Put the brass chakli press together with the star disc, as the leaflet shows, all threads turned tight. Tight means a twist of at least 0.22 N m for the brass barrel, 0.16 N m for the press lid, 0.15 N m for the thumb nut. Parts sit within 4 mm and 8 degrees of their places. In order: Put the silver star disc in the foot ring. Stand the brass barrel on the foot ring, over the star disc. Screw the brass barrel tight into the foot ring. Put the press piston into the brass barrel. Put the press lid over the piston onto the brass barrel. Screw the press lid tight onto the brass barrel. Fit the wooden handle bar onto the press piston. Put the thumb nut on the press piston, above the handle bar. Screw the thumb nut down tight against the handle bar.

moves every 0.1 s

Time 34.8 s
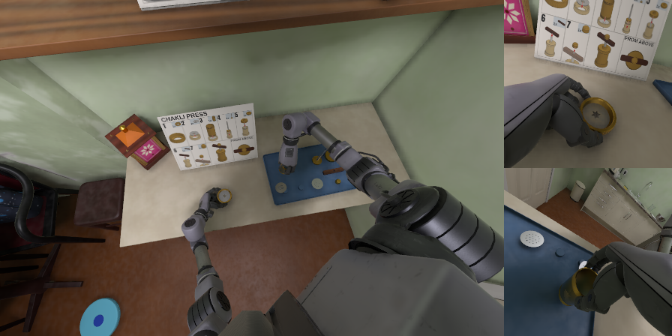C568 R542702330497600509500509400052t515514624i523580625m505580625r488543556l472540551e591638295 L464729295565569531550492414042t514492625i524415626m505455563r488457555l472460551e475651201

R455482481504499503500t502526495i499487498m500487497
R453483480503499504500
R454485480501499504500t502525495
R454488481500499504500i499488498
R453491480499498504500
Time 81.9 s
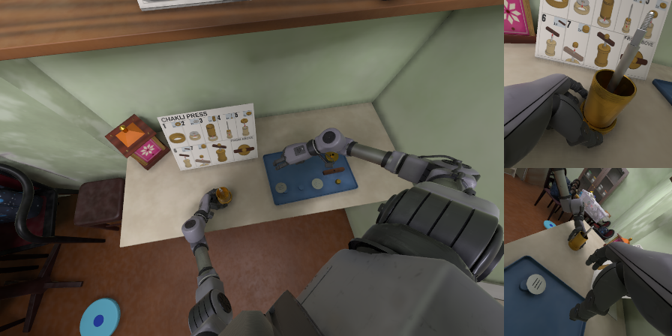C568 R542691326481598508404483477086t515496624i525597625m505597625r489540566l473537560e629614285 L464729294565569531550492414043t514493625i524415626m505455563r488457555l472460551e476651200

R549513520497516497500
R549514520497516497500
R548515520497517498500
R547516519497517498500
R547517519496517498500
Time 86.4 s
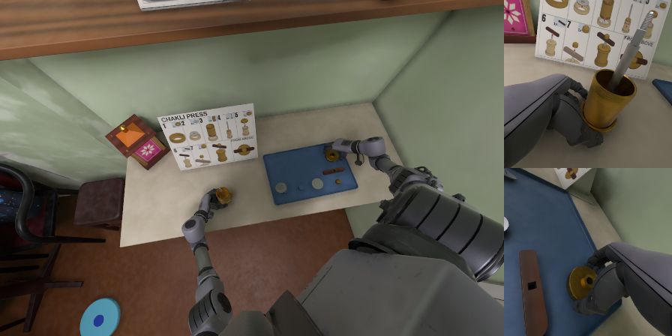C568 R609726354500600500418500557063t514508624i524586625m505586625r488541558l473538553e617629283 L464729294565570531550492414043t515493625i524415626m505455563r488457555l472460551e476651200

R495484498501498501500t504532495i499483499m500485497r500501498l500501498 Lt504466494i497533493r500500501
R488470495501495502500t504539492i498480498m500482496 Lt504462492i497537491
R476470490501489504500i498479498m500481496r500501499 Lt504460491i496538490
R463478485502485506500r500501499l500501499 Li497539490
R456481482502483506500t504537493i498481498m500482497
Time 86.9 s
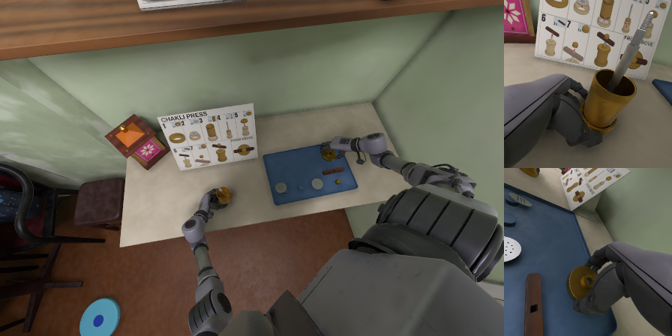C568 R599715350495600502410494544063t515508625i524586626m505586625r488542556l472539551e628618280 L464729294565569531550492414041t514491624i524415626m505455563r488457556l472460551e476651200

R458483483502482505500t503533494i499482498m500484497
R457484483502482504500t503529496i499485499m500486498 Lt505463492i497538491
R457485482502482504500t503526497i499487499m500488498 Lt505465493i497535492
R457485483502482503500t503523497i499488499m500489498 Lt505467494i497534493
R457485484502482503500t502521497i499489499m500490498 Lt505468494i497532493
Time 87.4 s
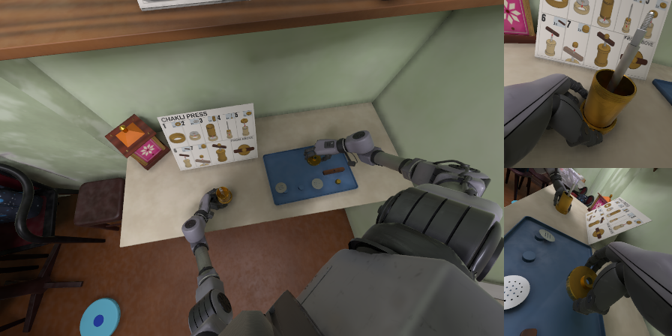C568 R575707340487599503402487512063t515508625i524586625m505586625r488543556l472540551e630615281 L464729294565569531550492414042t515491625i524415626m505455563r488457556l472460551e476651200

R458485484502482503500t502523497i499488499 Lt504469495i497532494
R458485483502482502500t502525497i499487499m500489498 Li497531494
R457486483502482502500t502526497i499487499m500488498 Lt504469495
R458487484502482502500t502527497
R457487484502482502500 Li497532494
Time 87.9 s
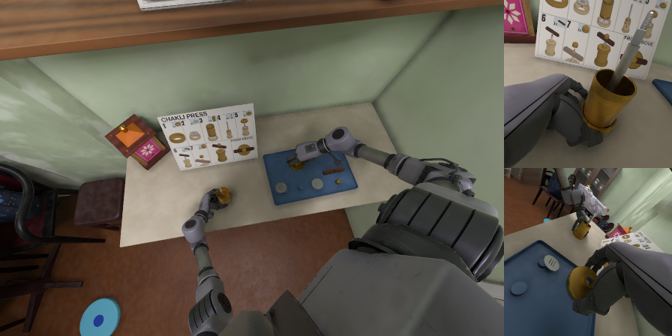C568 R552699330483598503404484477063t515508624i524586625m505585625r488543556l472540551e626619283 L464729294565570531550492414042t515492625i524415626m505455563r488457556l472460551e476651200

R457486484502482502500 Lt504466494i497534493
R456487484501482502500 Lt505465493i497535492
R456487483501482502500 Lt505464493i497536492
R455487483501483501500
R454487483501482501500
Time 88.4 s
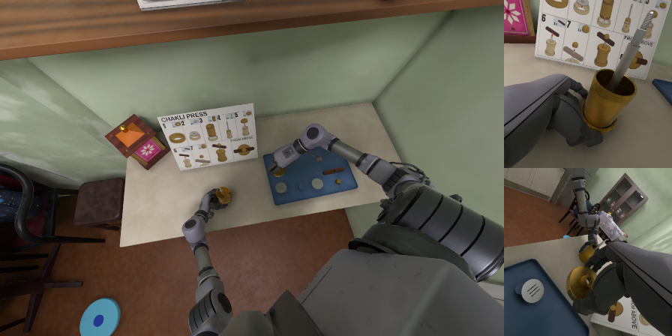C568 R528693321480598500418483446063t515508624i524586625m505585625r488543556l472540551e612633285 L464729294565570531550492414042t515492625i524415626m505455563r488457556l472460551e476651200

R452488483500482500500t502529496i499485499m500487498
R451488482500483500500
R452488482501484499500
R453488481501484498500
R451488481501485498500t501528496i499486499m500488498
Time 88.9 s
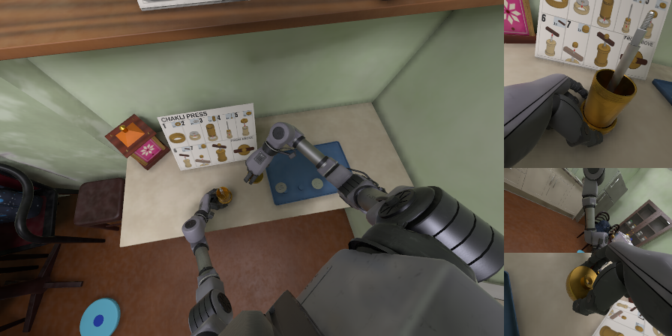C568 R503687310482598496439485422063t515508624i524586625m505585625r488543556l472540551e583647284 L464729294565570531550492414042t515492625i524415626m505455563r488457556l472460551e476651200

R450488481501486497500
R450489481502488495500t502527496
R451489481503489494500
R454490482503491493500t503526497i499487499
R459492484503493492500t503525497m500489498
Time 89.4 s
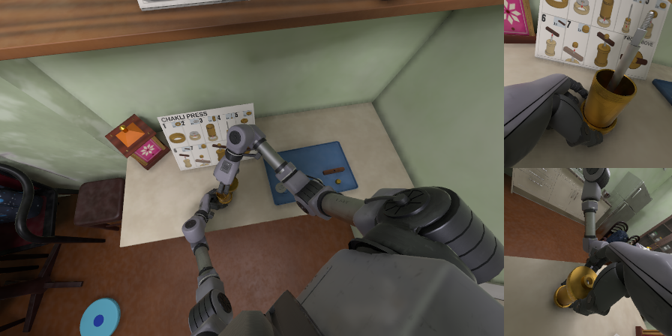C568 R477681300492600497457494410063t515508624i524586625m505585625r488543556l472540551e548650279 L464729294565570531550492414042t515492625i524415626m505455563r488457556l472460551e476651200

R470499488503496493500
R481505492502498496500t502524497
R492505497501499498500i499488499
hold
Lt504465493i497534492
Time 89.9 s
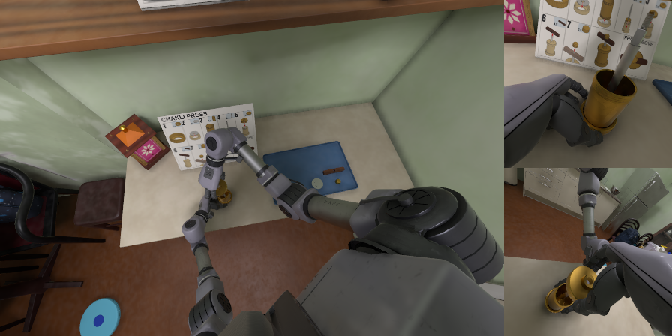C568 R467682296500600500461500408063t515508624i524586625m505585625r488543556l472540551e536647276 L464729294565570531550492414042t515492625i524415626m505455563r488457556l472460551e476651200

R501500500
hold
Rt502523498i499488500m500490499 Lt504466494i497533493
Lt504467494
Lt504468495i497531494
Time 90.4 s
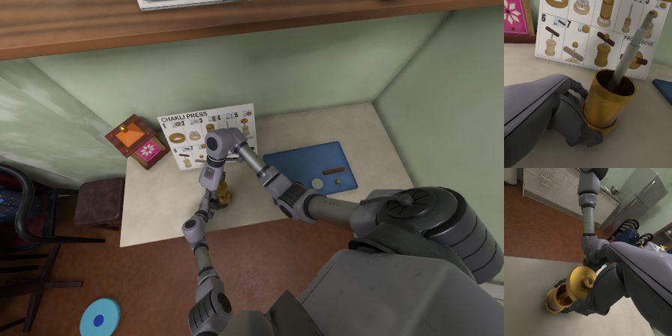C568 R468682296500600500461500408063t515508624i524586625m505586625r488543556l472540551e536648276 L464729294565569531550492414042t515492624i524415626m505455563r488457556l472460551e476651200

R500501500t502525497i499487499m500488498 Lt504467494i497533493
R500510501t502528496i499485499m500487498
R501519502t502531495i499484499m500485497 Lt504466494i497534493
R501523501m500486497
R500522500t503530496
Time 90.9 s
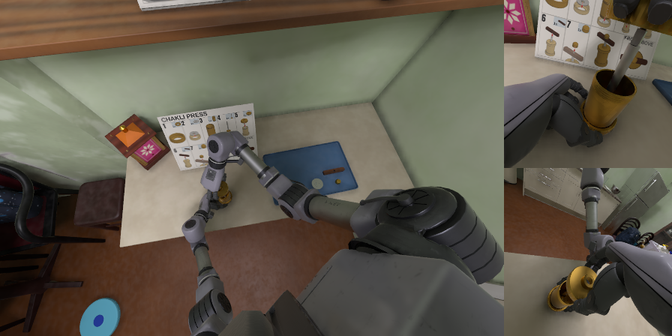C568 R468690296500600500461500408063t514508624i524586625m505586625r488543556l472540551e537648276 L464729294565569531550492414042t514492624i524415626m505455563r488457556l472460551e476651200

R500519500500497500500t503529496i499485499
R500516500500494500500
R499512500500491501500t503527496i499486499m500488498
R500508500500488500500
R500505500500486500500t503526497
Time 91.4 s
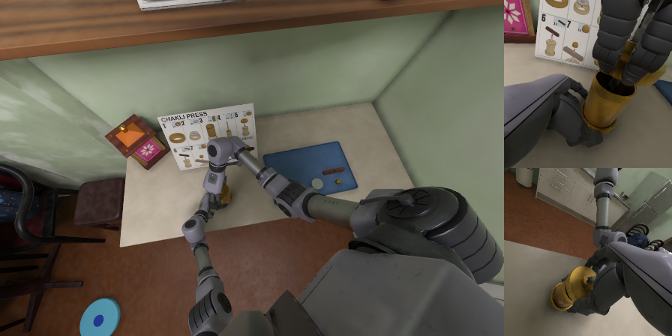C568 R468698296500600500473500404063t515508624i524586625m505585625r488543556l472540551e535647277 L464729294565569531550492414042t514492624i524415626m505455563r488457556l472460551e476651200

R499505500500486500500t502526497i499487499
R499506499500487500500
R499506499500487500500
R500505500500487500500
R500505500500488500500
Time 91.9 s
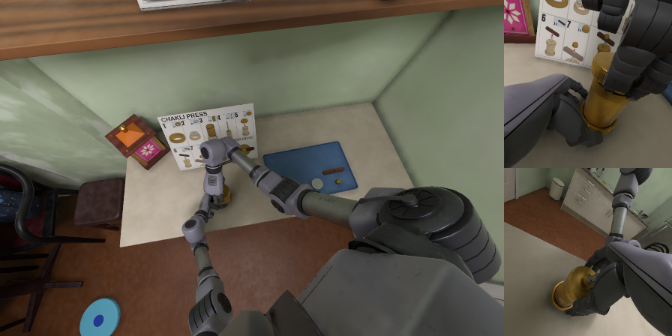C568 R468701296500600500498500400063t515508624i524586625m505585625r488543556l472540551e529643279 L464729294565569531550492414042t514492624i524415626m505455563r488457556l472460551e476651200

R500505500500490500500
R499505500500494500500
R500506500500497500500
R500506499
R500503500
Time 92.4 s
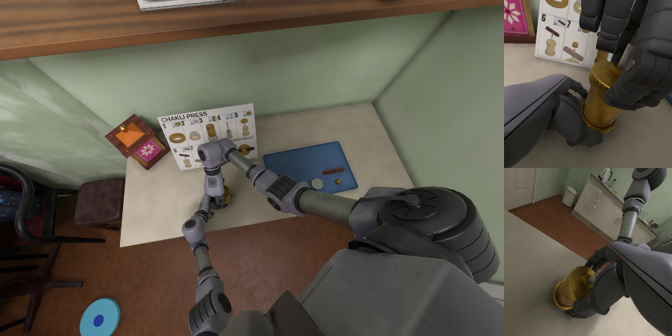C568 R468705296500600500509500400063t515508624i524586625m505585625r488543556l472540551e527642280 L464729294565569531550492414042t514492624i524415626m505455563r488457556l472460551e476651200

hold
hold
R499501500501524500500t501523498i499488500m500490499
R499501500501547500500t501520498i499489500m500491499
R501501500500555500500t500518499i500490500m500492499
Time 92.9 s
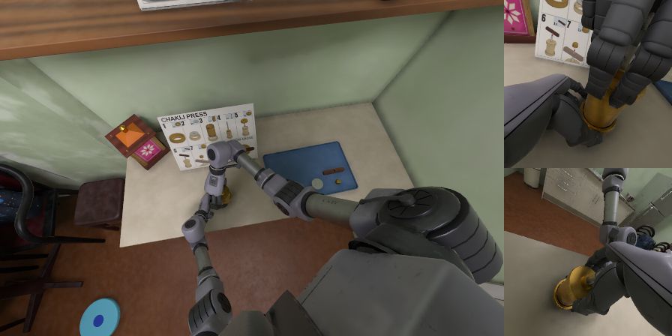C568 R468705296500600501466501406063t515507624i524586625m505586625r488543556l472540551e534646277 L464729294565569531550492414042t514492624i524415626m505455563r488457556l472460551e476651200

R501502499500555500500t500513500i500493500m500494500
R500502499500557501500t500505500i500498500m500498500
R500501499500556501500t501500500i500501500m500501500
R500501499500557500500
R500501499500554501500t501500500i500501500m500501500
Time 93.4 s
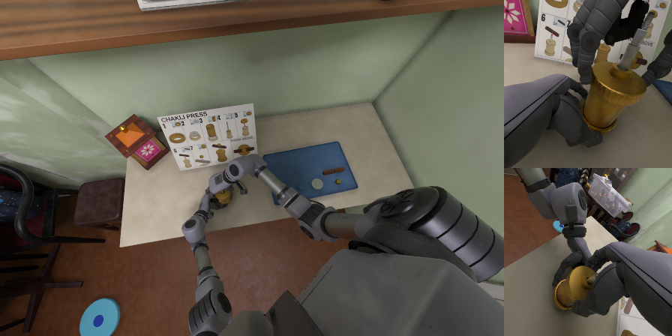C568 R468705296501600500402501482067t515505624i524587625m505587625r488543556l472540551e554655261 L464729294565569531550492414042t514492624i524415626m505455563r488457556l472460551e476651200

R500500498501542501500i500501500m500501500 Lt505465493i497535492
R500499499501526501500t501498500i500503500m500503500
R499499500500511501500t500497500i500504500m500504500 Lt505466494i497534493
R500500499500496500500t500497500i500503500
R500500500500474500500t500498500i500501500r500499502l500499502 Lt505467494i497532493
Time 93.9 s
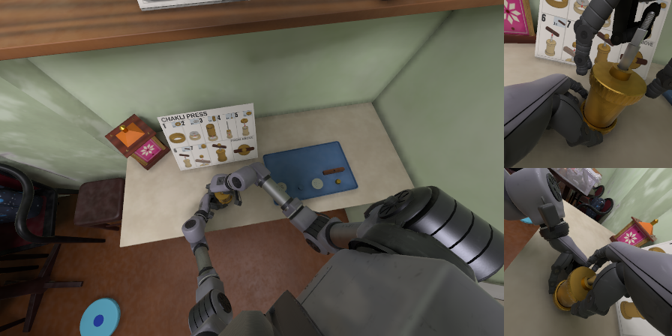C568 R468705296500600500400500504074t516502624i525591626m505591625r488543556l472540551e558656251 L464729294565570531550492414042t515492625i524415626m505455563r488457556l472460551e476651200

R500500500500455500500t499500500r500499505l500499504 Lt505466494i497534493
R500500502500447500500r500499506l501498505
R500500501500444500500r500499505l500498505
R500499501499444500500t500501500r500499505l500499504
R500499500499444500500t500502500i500499500m500498500r500499505l500500503 Lt504465493i497535492
